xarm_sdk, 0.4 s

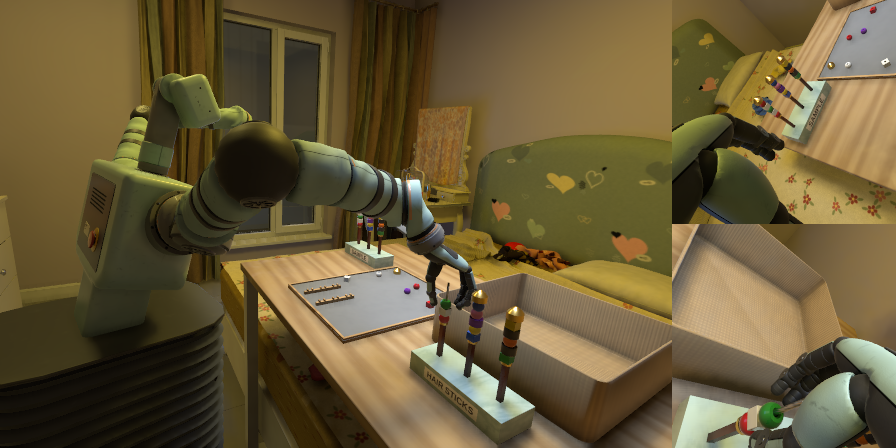R 421 -556 932, -1 0 -100, 72 -69 0, 31, tips 12 18 105, 18 62 106, 3 61 105. L 530 240 1078, 0 0 -100, -77 64 0, 81, tips 13 10 103, 18 -89 104, 3 -90 105. Base. Camera -140 -858 1209, 66 71 -23, 74 -67 5
right.set_servo_cartesian([421.4, -555.9, 931.9, -179.9, 0.3, 46.5])
right.set_gripper_position(327)
right.move_thumb(12.3, 17.6, 104.8)
right.move_index(18.2, 61.5, 105.6)
right.move_middle(3.1, 60.9, 105.3)
left.set_servo_cartesian([529.8, 240.1, 1077.6, -179.9, -0.1, -129.8])
left.set_gripper_position(850)
left.move_thumb(12.8, 10.3, 103.3)
left.move_index(17.8, -89.0, 104.3)
left.move_middle(3.4, -89.5, 105.2)
base.move(0.0, 0.0, 0.0)

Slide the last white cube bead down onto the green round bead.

right.set_servo_cartesian([422.2, -552.1, 981.7, -179.9, 0.3, 46.5])
right.set_gripper_position(304)
right.move_thumb(12.3, 18.5, 104.8)
right.move_index(18.2, 59.6, 105.6)
right.move_middle(3.1, 59.9, 105.3)
left.set_servo_cartesian([529.7, 240.2, 1077.7, -179.9, -0.1, -129.8])
